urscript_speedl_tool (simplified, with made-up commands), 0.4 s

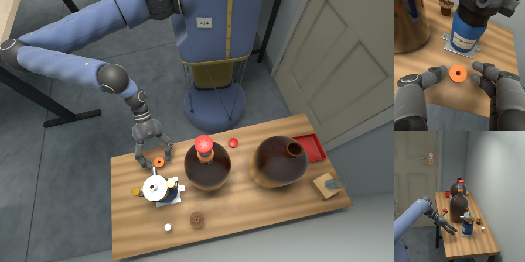R -224 704 175, 15 72 -68, -90 -18 -39, 54, tips 0 -39 177, 15 38 178, -15 38 178. Base. Camera 753, -8 92 39, 100 9 0

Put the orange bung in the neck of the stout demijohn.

speedl(in_tool([-0.016, -0.005, 0.019, 0.00, 0.00, 0.00]), a=5)
rq_move(179)
set_thumb([0.000, 0.009, -0.001])
set_index([0.000, -0.006, 0.000])
set_middle([0.000, -0.006, 0.000])
set_base([0.000, 0.000, 0.000])
